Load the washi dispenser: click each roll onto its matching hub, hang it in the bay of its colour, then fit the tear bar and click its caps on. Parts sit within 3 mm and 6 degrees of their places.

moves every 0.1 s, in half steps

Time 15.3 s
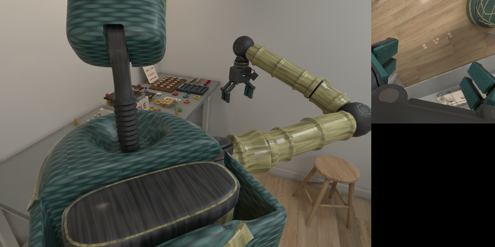C529 R558612507500600499410499457112e639595427

R498498499
R498500499
hold
Re502486494
Re503474490
R498500499e503470490
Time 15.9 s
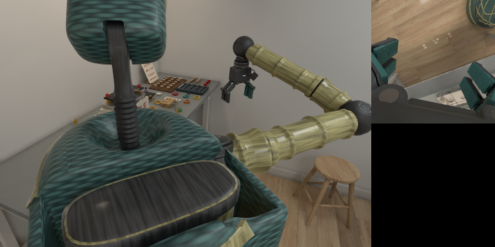C529 R558613507500600499410499457112e640592426

Re505470489
Re504464488
Re504460488
Re504458488
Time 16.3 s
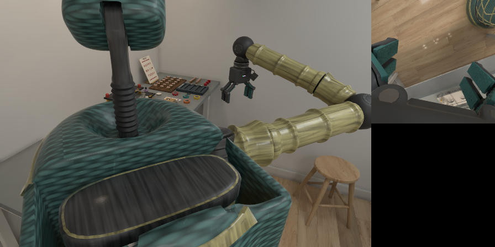C529 R558613507500600499410499457112e640585423

Re502452487
Re503460490
Re503462492
R497496500e504450491
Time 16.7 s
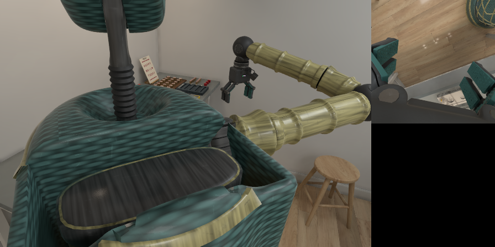C529 R558613507500600499410499457112e641575421

Re501448491
Re502456494
Re502456494
Re502452494
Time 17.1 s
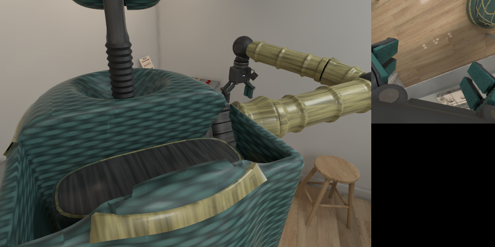C529 R558613507500600499410499457112e641565420

Re501454496
R498498499e500462497
Re500470497
Re500478500
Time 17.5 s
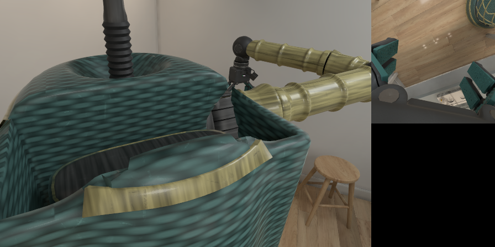C529 R558613507500600499410499457112e641556419

R499496502e500480500
Re500484500
hold
hold
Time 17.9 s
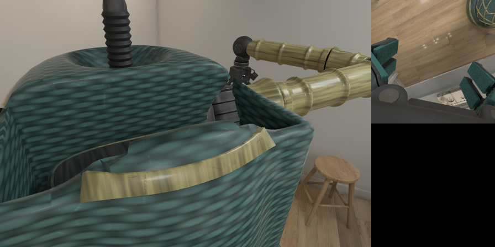C529 R558613507500600499410499457112e641553419

hold
hold
hold
R498498499 B500500499
B500500493
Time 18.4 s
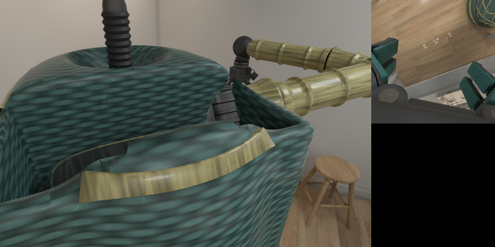C529 R559613507500600499409499458112e641553419

B500500484
B500500474
R502498497 B500500465
R502498497 B500500456
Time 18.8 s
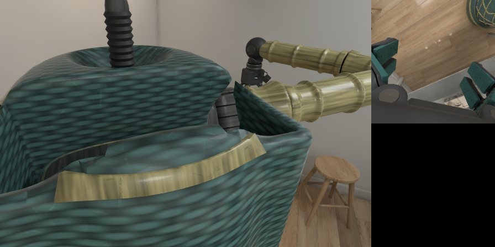C529 R573613498500600499406500466112e647553406

B500500447
R500498497 B500500440
B500500434
R500498497 B500500429
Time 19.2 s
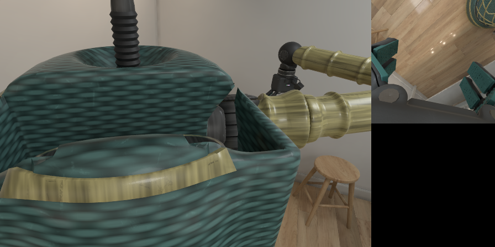C529 R601613477500600499401499484112e655553374

B500500424
B500500422
R497498498 B500500421
B500500421
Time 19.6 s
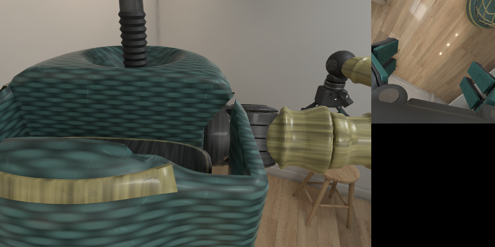C529 R629613443499600499400499508112e657553331

B500500422
B500500424
B500500427
B500500433
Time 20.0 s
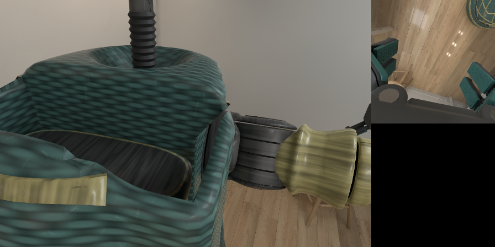C529 R648613405499600500405499531112e650553289

B500500439
B500500446
R494498505 B500500454
B500500463
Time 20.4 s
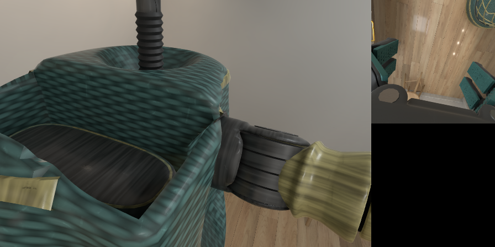C529 R655613377499600500411499545112e638554261

R494498505 B500500472
B500500482
R495500506 B500500491
B502500498
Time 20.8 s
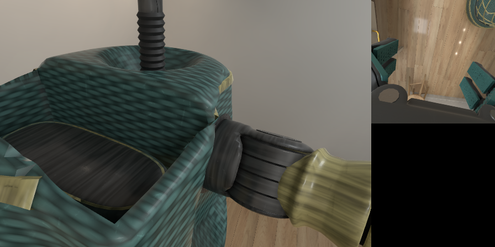C529 R656612369499600500413499549112e633554252

B508500501
B515500501
B523500501
B529500501
